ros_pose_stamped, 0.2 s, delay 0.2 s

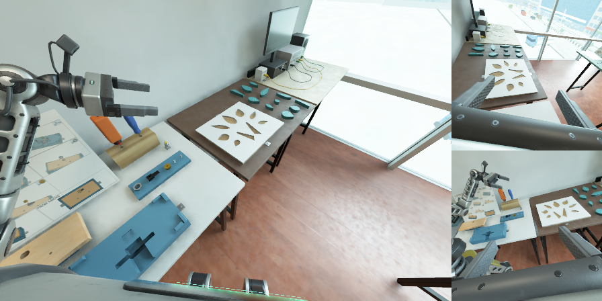R 216 -283 396, 54 73 -42, 80 -60 -1, 110. L 455 239 325, 50 -78 -36, -85 -53 -3, 110. Base. Camera 118 7 533, 65 6 -76, 9 -100 0
right_pose: {position: {x: 0.2156, y: -0.2827, z: 0.3965}, orientation: {x: -0.755, y: -0.376, z: -0.479, w: 0.245}}
right_gripper: {position: 0.1100}
left_pose: {position: {x: 0.4549, y: 0.2390, z: 0.3255}, orientation: {x: 0.719, y: -0.406, z: 0.499, w: 0.263}}
left_gripper: {position: 0.1100}
base: {forward: 0.0000, left: 0.0000, turn_left: 0.000}

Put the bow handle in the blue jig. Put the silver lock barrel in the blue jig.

right_pose: {position: {x: 0.2164, y: -0.2821, z: 0.3966}, orientation: {x: -0.755, y: -0.376, z: -0.479, w: 0.244}}
left_pose: {position: {x: 0.4538, y: 0.2398, z: 0.3255}, orientation: {x: 0.719, y: -0.406, z: 0.498, w: 0.264}}
base: {forward: 0.0002, left: 0.0000, turn_left: 0.209}
